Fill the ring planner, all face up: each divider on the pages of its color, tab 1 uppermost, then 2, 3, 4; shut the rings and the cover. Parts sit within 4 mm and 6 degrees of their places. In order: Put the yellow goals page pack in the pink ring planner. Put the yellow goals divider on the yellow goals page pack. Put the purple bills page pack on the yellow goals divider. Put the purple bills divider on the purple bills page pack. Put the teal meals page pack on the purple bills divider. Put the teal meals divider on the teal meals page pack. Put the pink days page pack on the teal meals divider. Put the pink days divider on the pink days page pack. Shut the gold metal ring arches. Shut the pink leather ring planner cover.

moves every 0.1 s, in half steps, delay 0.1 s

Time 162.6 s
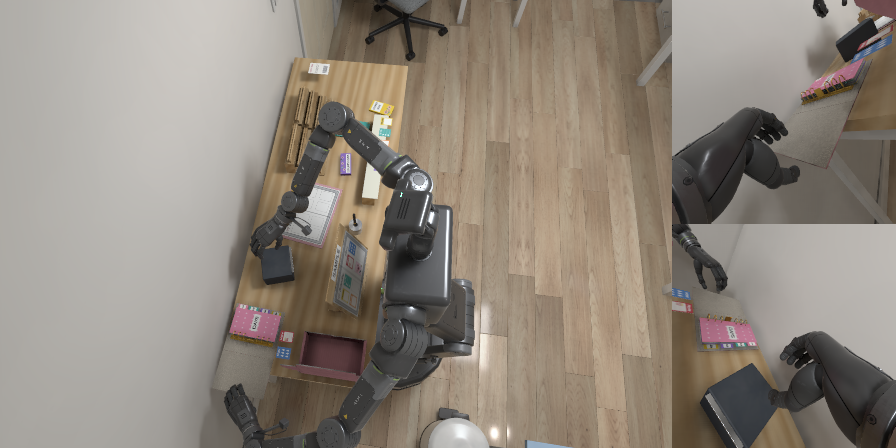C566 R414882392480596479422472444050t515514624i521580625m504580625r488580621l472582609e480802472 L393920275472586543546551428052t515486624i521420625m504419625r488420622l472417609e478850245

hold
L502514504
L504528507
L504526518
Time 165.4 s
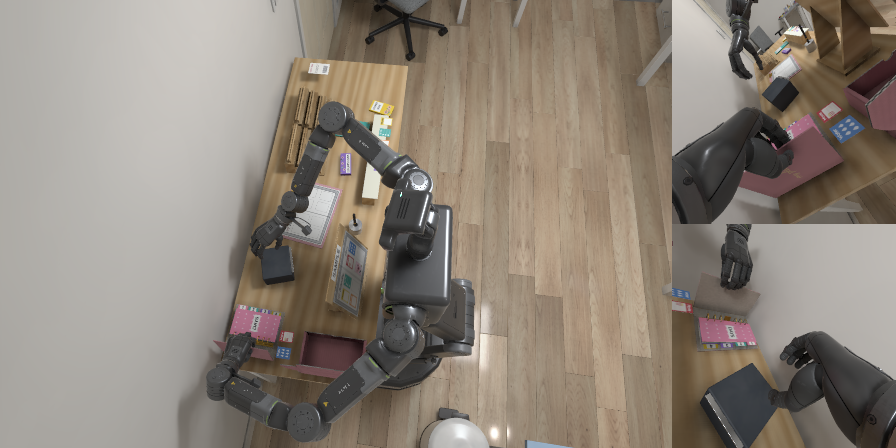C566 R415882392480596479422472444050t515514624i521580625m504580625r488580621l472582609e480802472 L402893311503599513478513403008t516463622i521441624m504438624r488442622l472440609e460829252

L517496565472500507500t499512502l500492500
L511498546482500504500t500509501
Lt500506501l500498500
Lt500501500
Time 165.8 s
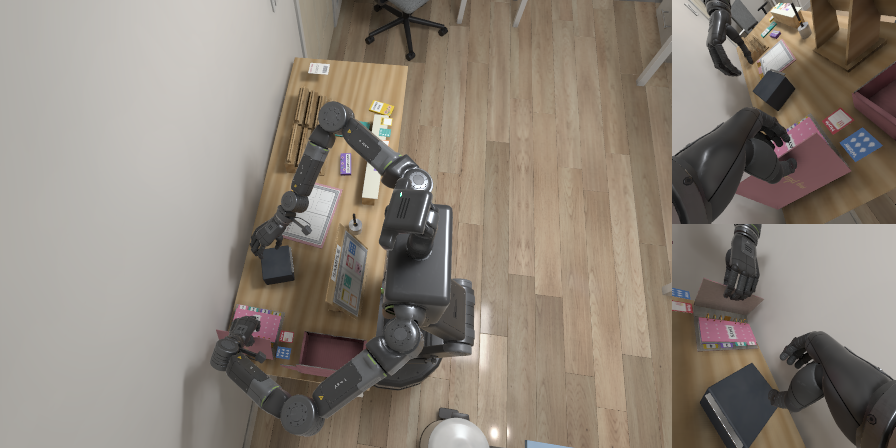C566 R414882392480596479422472444050t515514624i521580625m504580625r488580621l472582609e480802472 L404892321500600497478497402028t515476624i521433625m504433625r488432622l472431609e456825256

Lt500498500
L504500503498500501500t500497500
L509502518490496503500
L513506536482494504500t500498500
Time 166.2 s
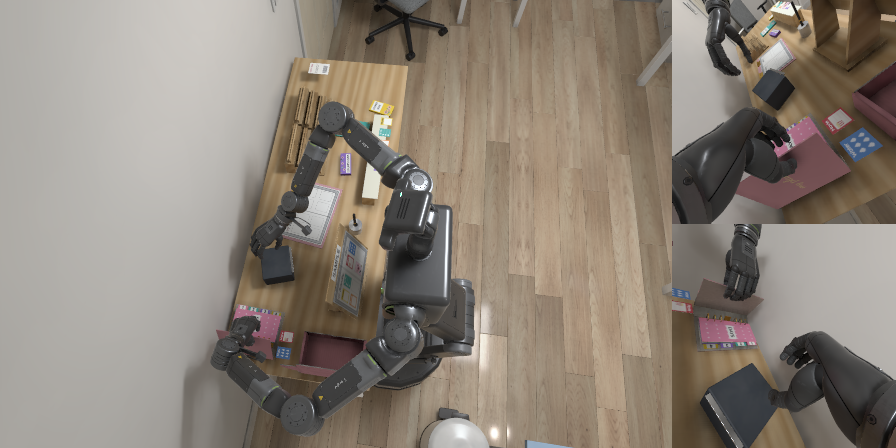C566 R414882392480596479422472444050t515514624i521580625m504580625r488580621l472582609e480802472 L404893321499600496478496402027t515475625i521433625m504432625r488432622l472430609e456825256

L516512550477496507500
L515518557472498507500t500499500
L515524562470500508500
L514528560472500507500
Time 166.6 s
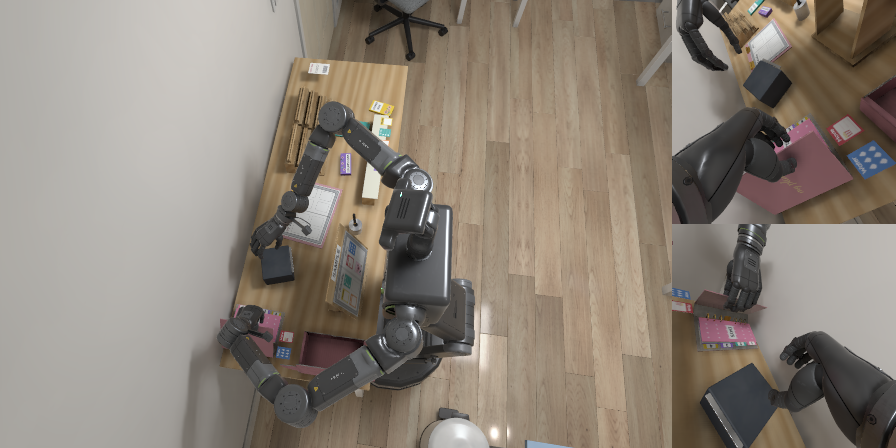C566 R415882392480596479422472444050t515514624i521580625m504580625r488580621l472582609e480802472 L407896330496598480481479404026t515474625i521433625m504432625r488432622l472430609e452822262

L513534554472500507500
L512536547473500504500
L510538539474500506500
L510534533478500506500
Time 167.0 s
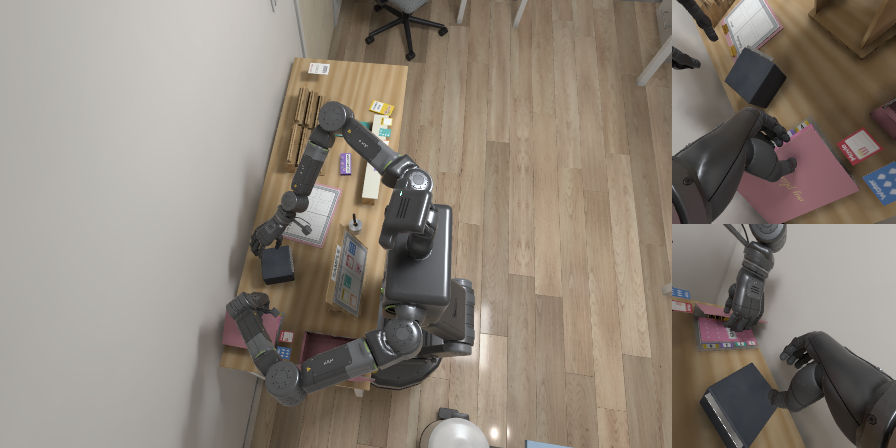C566 R414882392480596479422472444050t515514624i521580625m504580625r488580621l472582609e480802472 L408903340493592462482461410026t515474625i521433625m504432625r488432622l472430609e446821276

L507530523482500504500
L506526517484500503500
L505524511486500503500
L504520507488500503500
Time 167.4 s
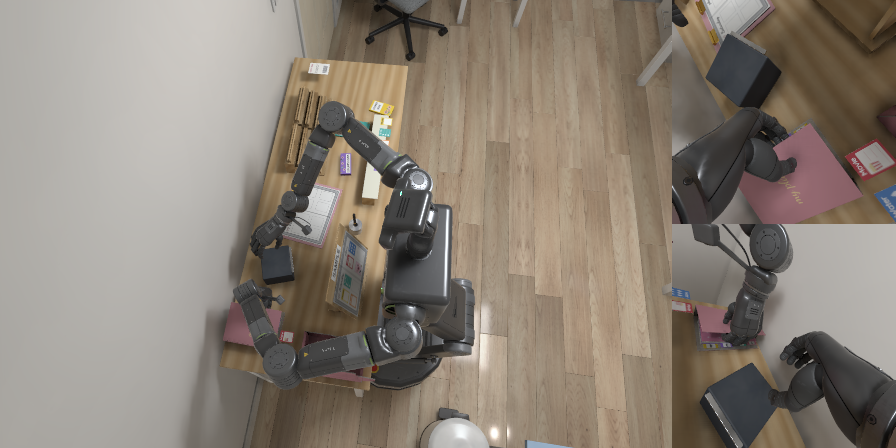C566 R414882392480596479422472444050t515514624i521580625m504580625r488580621l472582609e480802472 L409909344490586450484449415026t515474625i521433625m504432625r488432622l472430609e443823286

L502518504490500503500
L503516505490500503500
L504514509492500502500
L507510514492500502500
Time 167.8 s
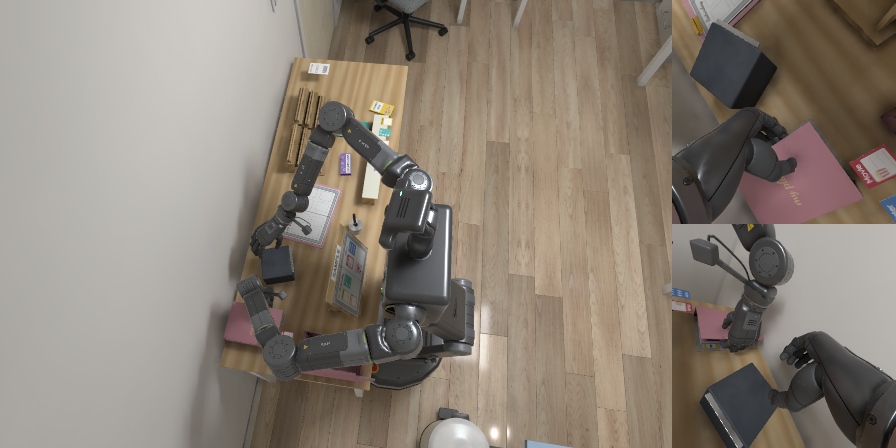C566 R415882392480596479422472444050t515514624i521580625m504580625r488580621l472582609e480802472 L409912346489582444485443419026t515474625i521433625m504432625r488432622l472430609e442825292

L507506519
L507498523
L506482522504500500500
L503464512513500498500
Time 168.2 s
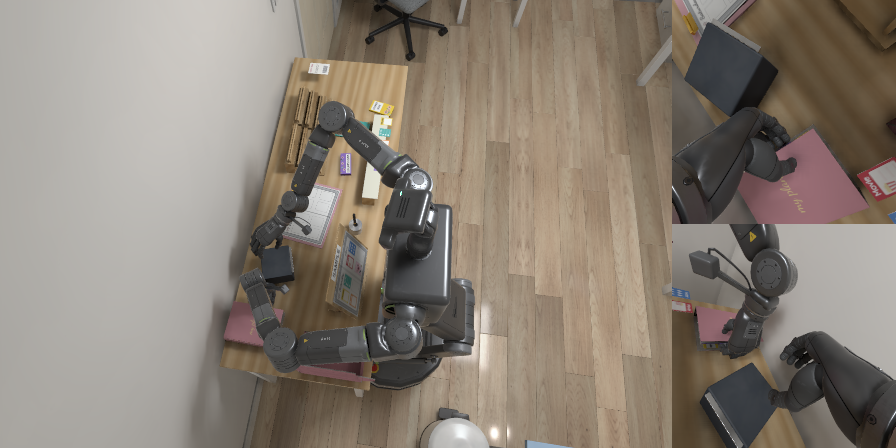C566 R415882392480596479422472444050t515514624i521580625m504580625r488580621l472582609e480802472 L410913349489580442485441421026t515474625i521433625m504432625r488432622l472430609e442826298

L493456490522498496500
L481462467530496494500
L471478445536494491500
L467492432539494490500
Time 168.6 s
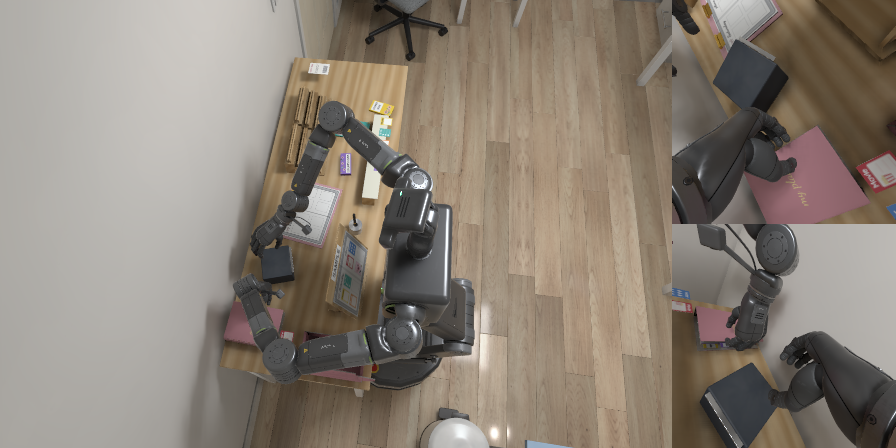C566 R415882393480596479422472444050t515514624i521580625m504580625r488580621l472582609e480802472 L408907348492589455485454413026t515474625i521433625m504432625r488432622l472430609e443823290

L462500427541494489500
L462502427542492490500
L463502429542492490500
L466502434538494490500
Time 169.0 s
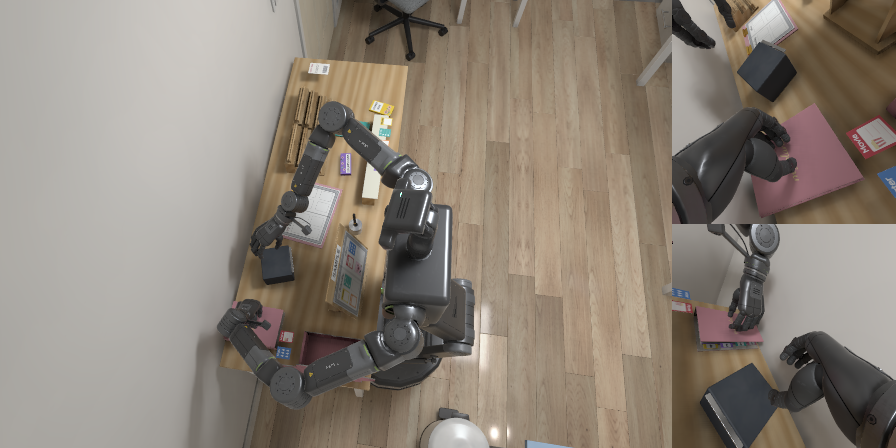C566 R414882392480596479422472444050t515514624i521580625m504580625r488580621l472582609e480802472 L401907335500598481487481403026t515474625i521433625m504432625r488432622l472430609e448829273

L471502445531496491500
L479502461522496496500
L490500480513498498500
hold
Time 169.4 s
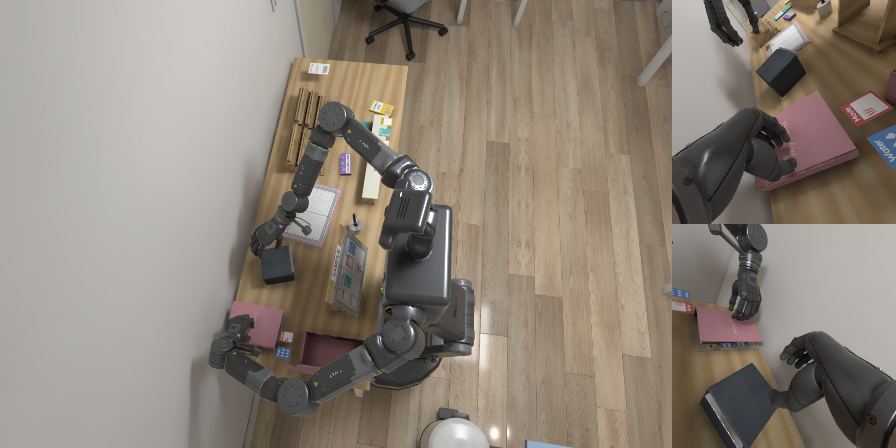C566 R414882392480596479422472444050t515514624i521580625m504580625r488580621l472582609e480802472 L396908326505600501490501401026t515474625i521433625m504432625r488432622l472430609e452836268

hold
hold
hold
hold
L502498499
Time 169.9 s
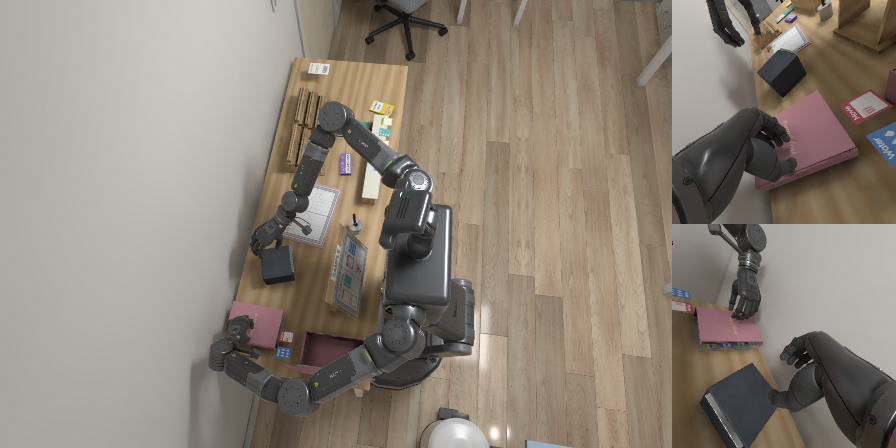C566 R414882392480596479422472444050t515514624i521580625m504580625r488580621l472582609e480802472 L396908326505600502490502401026t515474625i521433625m504432625r488432622l472430609e453836268

L501498497
hold
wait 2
L504510503
L505520506499500498500
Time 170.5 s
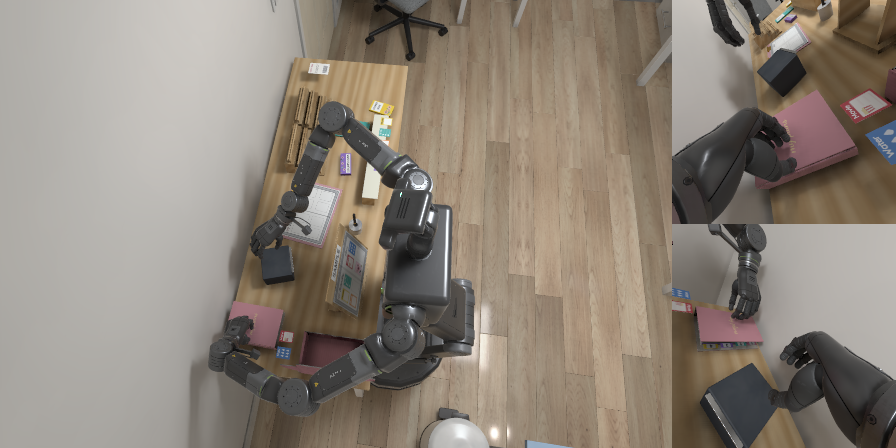C566 R414882392480596479422472444050t515514624i521580625m504580625r488580621l472582609e480802472 L396908325505600502490502401026t515474625i521433625m504432625r488432622l472430609e452836268

L512524510
L518518514
L527510518
L536510523
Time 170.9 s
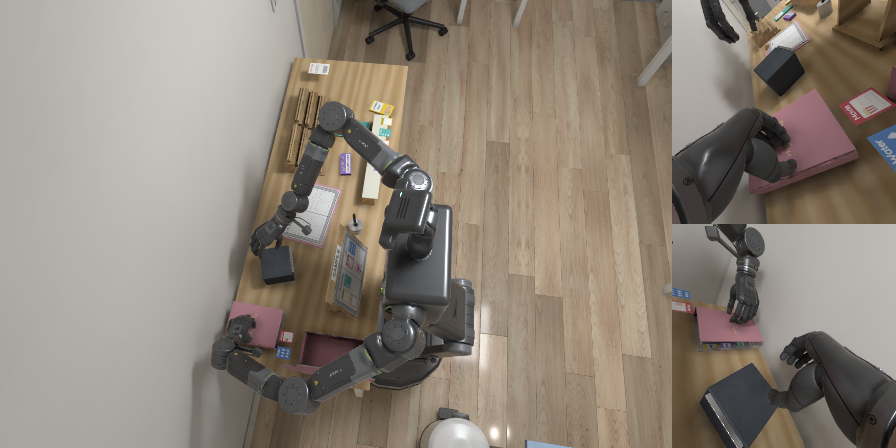C566 R415882392480596479422472444050t515514624i521580625m504580625r488580621l472582609e480802472 L397911327505600501490502401029t513476625i521433625m504432625r488432622l472430609e453838269

L541510524
L543510524t504496499
L544510525t505495499
L544510525
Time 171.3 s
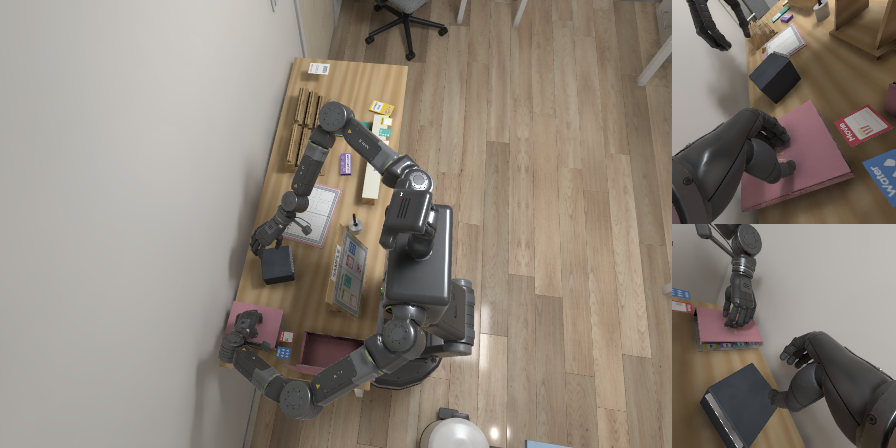C566 R415882392480596479422472444050t515514624i521580625m504580625r488580621l472582609e480802472 L404911332505600500490501401028t512476624i521433625m504433625r488432622l472430609e454837266

L543508524t505495500
L539508521
L528508515t504497500
hold
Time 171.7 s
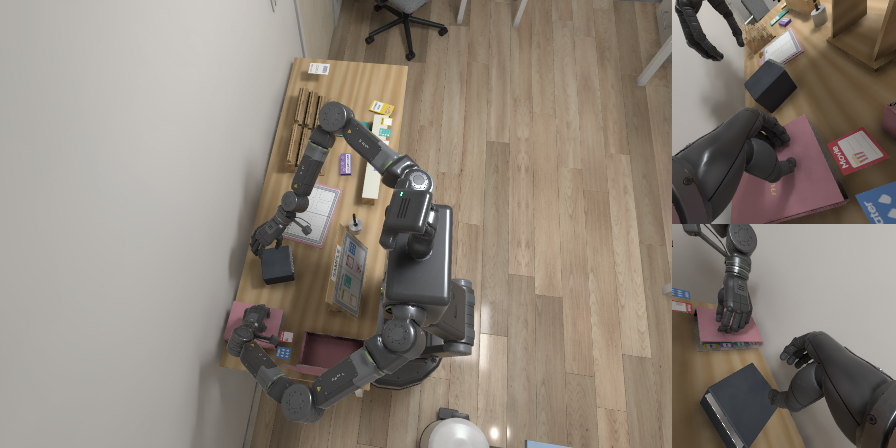C566 R415882392480596479422472444050t515514624i521580625m504580625r488580621l472582609e480802472 L410911336505600501490501401025t515473624i521433625m504433625r488432622l472430609e455837264

hold
Lm500499501
hold
L506498499t502506501i500494500m500492501r500494500l500494500
L503478496t502513501i500488500m500485501r500489500l500489500
L491466491505500502500t501522500i500484500m500477500r500488500l500484500
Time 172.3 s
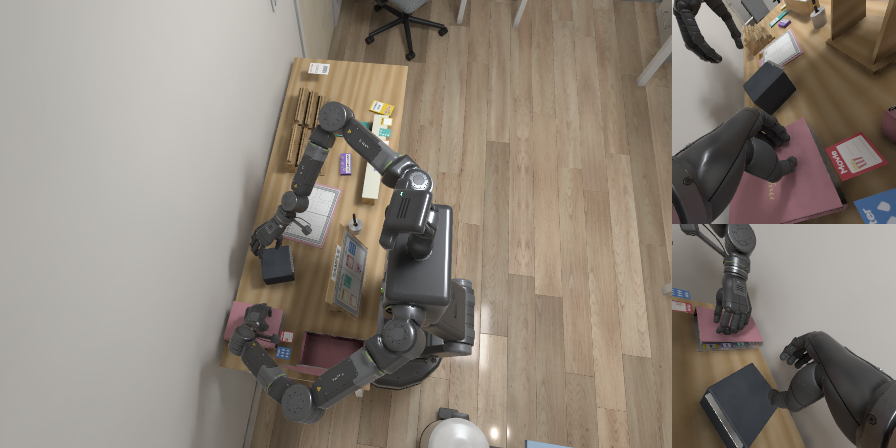C566 R414882392480596479422472444050t515514624i521580625m504580625r488580621l472582609e480802472 L411911337506600501489501401030t517475624i521430625m504430625r488429622l472427609e455837264

L470466484511498504500t498521500i500483500m500480499r500486500l501486499
L456480475513498505500t497515499i500486500r500485500l501489498
L449490474516498505500t498507500m500496500
L449494474516498505500
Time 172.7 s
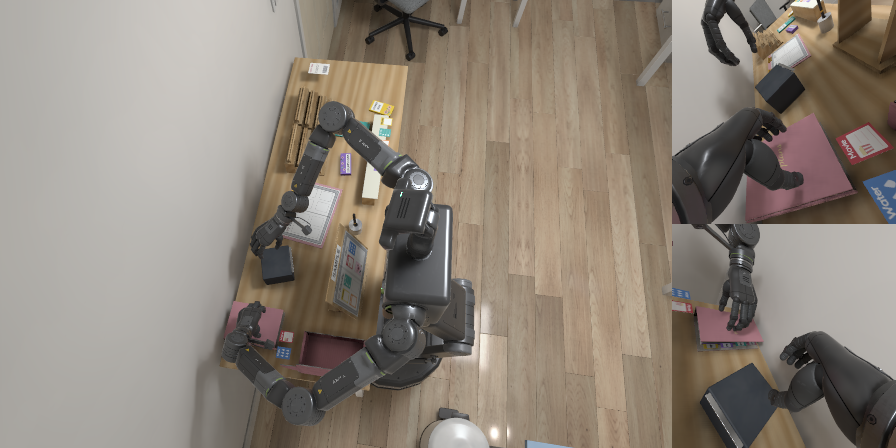C566 R415882392480596479422472444050t515514624i521580625m504580625r488580621l472582609e480802472 L404906333503600508490508401074t516497624i521410626m504407625r487411622l473410608e456836262

L449494474516498505500l500499500
L449494474516498505500
L449494474517498507500
L453498476514498506500l499499500
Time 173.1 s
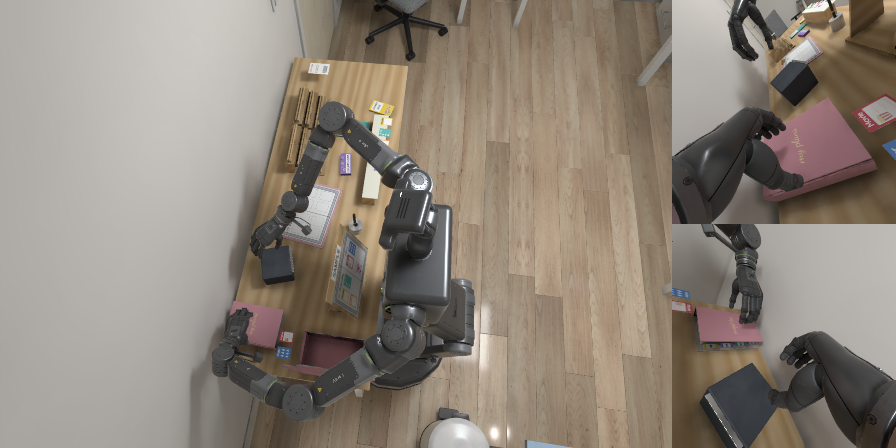C566 R414882392480596479422472444050t515514624i521580625m504580625r488580621l472582609e480802472 L394905329499598519491519402076t515499625i521408626m504408625r487408622l473408608e455839265

L458508478512498505500l499498499
L471520485509498505500
L488528493
L501530502
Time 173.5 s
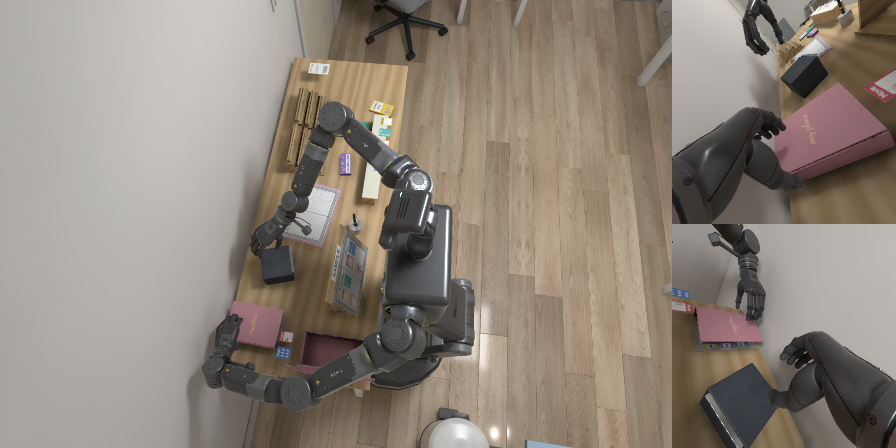C566 R414882392480596479422472444050t515514624i521580625m504580625r488580621l472582609e480802472 L386908325496596527492526404076t515499625i521408626m504408625r487408622l473409608e453842272

L508528507500500500500
L512518512
L513508514
L516500519
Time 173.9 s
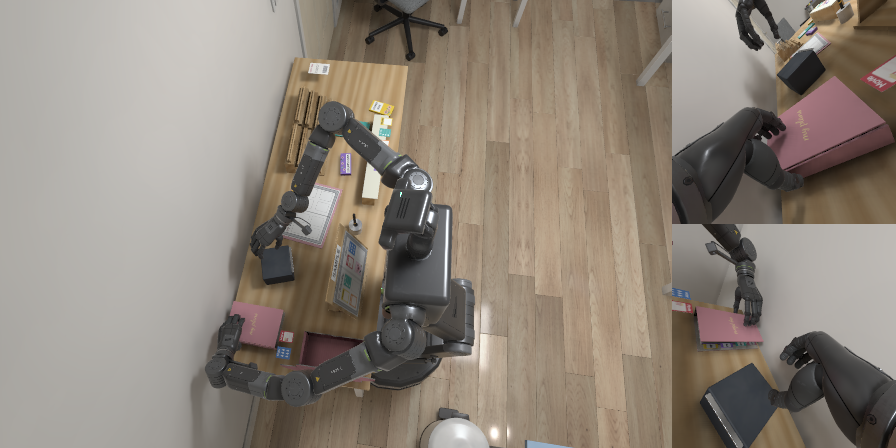C566 R414882392480596479422472444050t515514624i521580625m504580625r488580621l472582609e480802472 L387913327496596527491527404076t515499625i521408626m504408625r487408622l473409609e453845275

L520498522
L523498524
L528498529
L528496531t501498500
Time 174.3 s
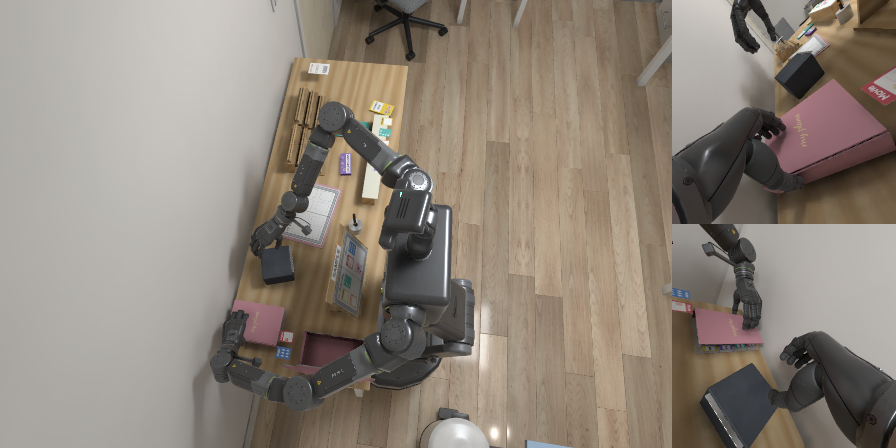C566 R414882392480596479422472444050t515514624i521580625m504580625r488580621l472582609e480802472 L390913331496596527492526404078t514500624i521408626m504408625r487408622l473409609e455846272

L527496532
L527496532t501497500
L526498530t501497500
L526498530t501497500
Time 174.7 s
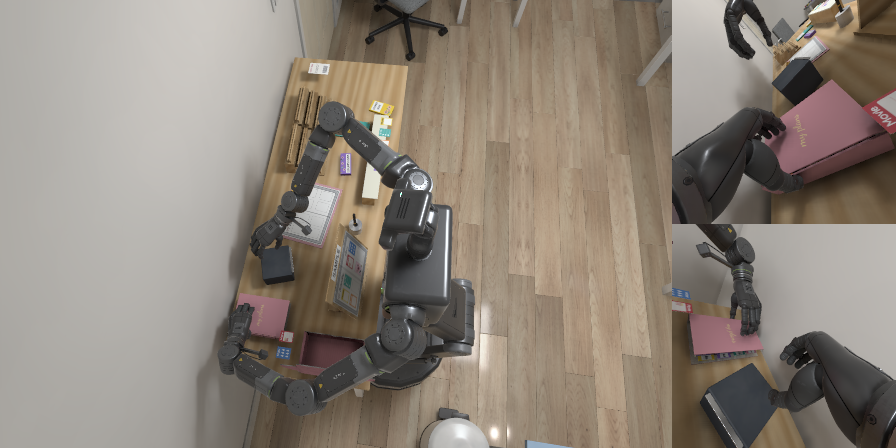C566 R414882392480596479422472444050t515514624i521580625m504580625r488580621l472582609e480802472 L395913337496596527491526404077t515500624i521408626m504408625r487408622l473409609e456846269

L526498530t501497500
L520498523
L512498512
hold
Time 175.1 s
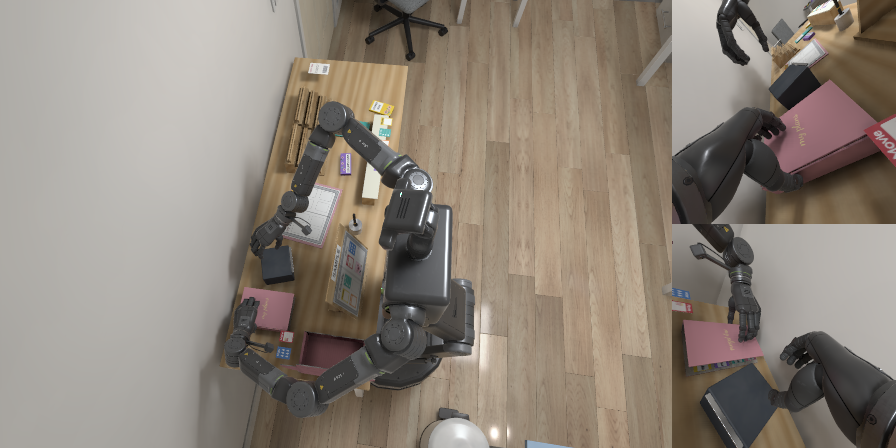C566 R414882392480596479422472444050t515514624i521580625m504580625r488580621l472582609e480802472 L399913342496596527491526404076t515499624i521408626m504408625r487408622l473409609e457846268

Lt501498501
hold
Rt500497500i500503500m500503500r500503500l500503500 L502494499t501501501i500498500m500498500r500498500l499495498
R504492503t500491500i500508500m500508500r500509500l500508500 L499478494t501507500i500493500m500493500r500492500l500493497
R503484505t500486500i500514500m500514500r500514500l500511498 L497456488t501514498i500488499m500487500r500490500l500489495
R504480507t500488500l501509498 L499426489t500513498i500490499m500488500r500488499
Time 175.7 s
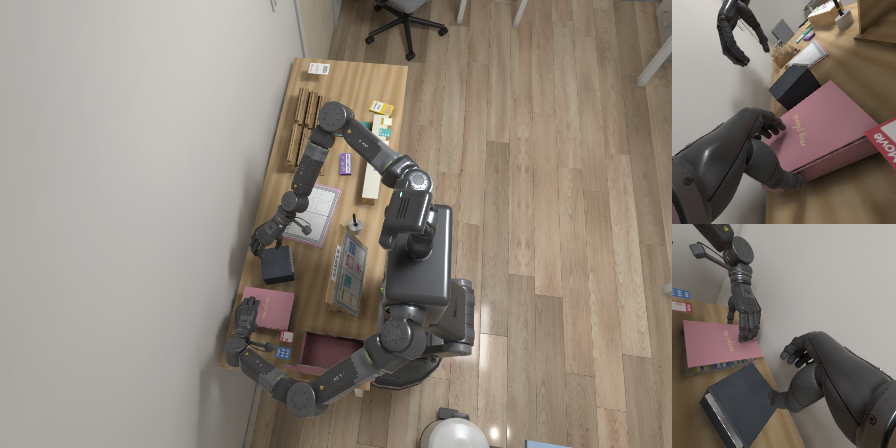C566 R415882392480596479422472444057t515511624i521583625m504583625r488583622l472586609e480802472 L399912342496596527492527404080t516500625i521405626m504405625r487405622l473407608e457846267

R504480507 L506404495i500494499m500493500l499493496e496446464
R504480509r500502500l500503499 L515392499t499502500l499496498
R504478509 L522390500r500499500l499497498
R504480507 L530394501
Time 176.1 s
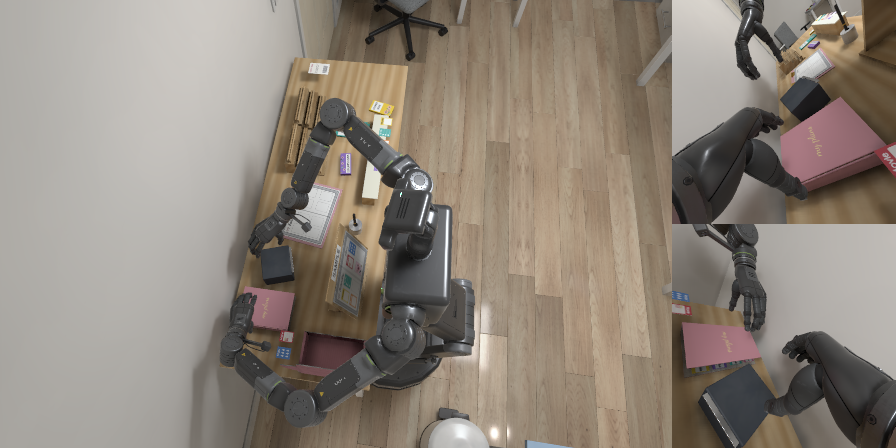C566 R415879394480596479422472444079t515499624i521594625m504594625r488594621l473595607e481798473 L400895340495596527492526404096t515513623i521395624m504394626r487393621l473399604e457837260

R504480507 L532396502
R502480508 L530414501
R504480507 L523434502
R503488505 L513464500
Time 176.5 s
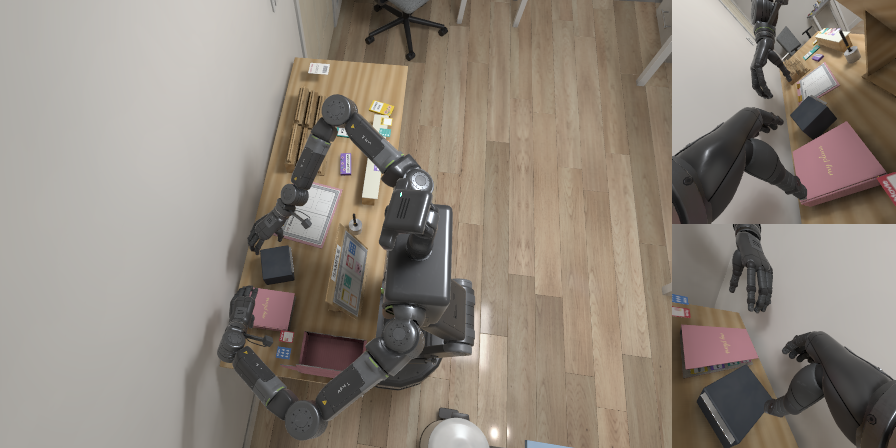C566 R415875395480596479422472444080t515499624i521594625m504594625r488595622l472596607e483795473 L405876340495596527492526404096t515512623i521394624m504394626r487393621l473399604e459827253

hold
L502496499
hold
hold
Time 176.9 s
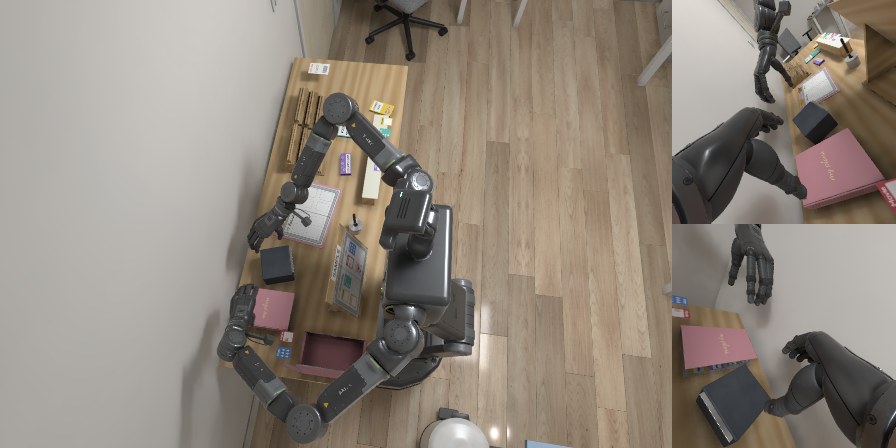C566 R415874396480596479422472444080t515499624i521594625m504594625r488595622l472596607e483793473 L407872340496596527492526404096t515512623i521394624m504394626r487393621l473399604e460825252

hold
L503498501
hold
hold
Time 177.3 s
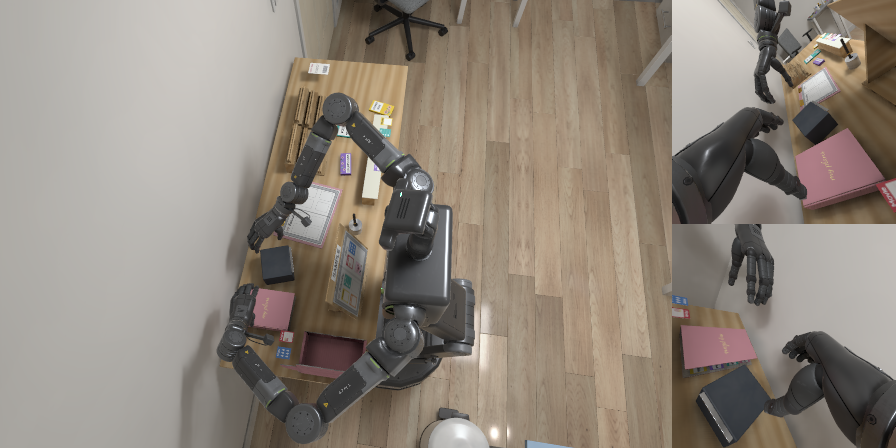C566 R415874396480596479422472444080t515499624i521594625m504594625r488595622l472596607e483793473 L407872340496596527492527404096t515512623i521394624m504394626r487393621l473399604e460825252

hold
hold
hold
hold
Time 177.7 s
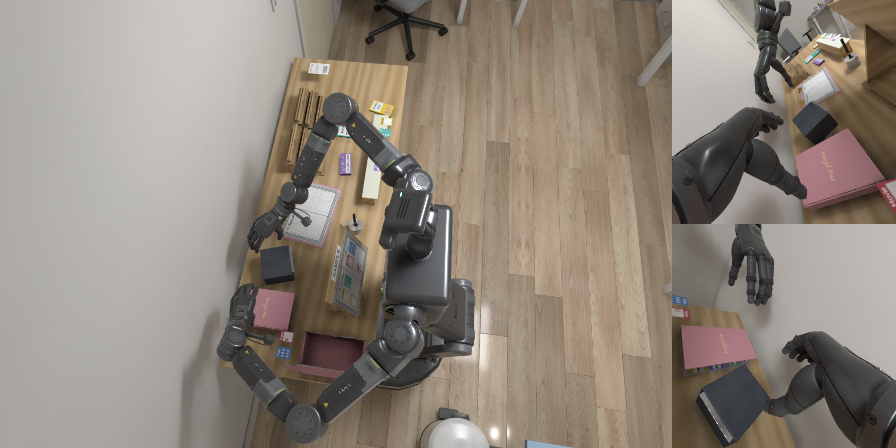C566 R415874396480596479422472444080t515499624i521594625m504594625r488595622l472596607e483793473 L407872341496596527492527404096t515512623i521394624m504394626r487393621l473399604e459825252

done
